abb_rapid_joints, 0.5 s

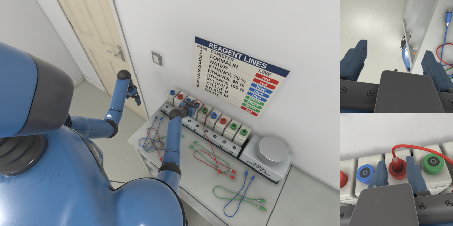R joints -33 25 66 -45 -43 53, 703 60 184, 89 0 -46, 0 -100 0, 34. L joints 27 20 91 0 -112 -27, 501 428 161, 0 0 -100, 0 -100 0, 94. Torso joints 786. Base. Camera 109 -276 1065, 41 39 -82, 62 -78 -6
T_ROB_R: MoveAbsJ [-33.1,25.1,66.2,-45.4,-43.0,53.3], vmax, fine, tool0;
T_ROB_R: g_MoveTo 33.6;
T_ROB_L: MoveAbsJ [26.8,20.4,91.1,0.0,-111.5,-26.8], vmax, fine, tool0;
T_ROB_L: g_MoveTo 94.0;
Set_torso [786.2];
Set_base [0.0,0.0,0.0];

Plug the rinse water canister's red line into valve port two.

T_ROB_R: MoveAbsJ [-37.4,8.6,93.7,-40.5,-55.1,46.4], vmax, fine, tool0;
T_ROB_L: MoveAbsJ [26.7,20.5,90.9,0.0,-111.4,-26.7], vmax, fine, tool0;
Set_base [0.0,-0.1,0.0];
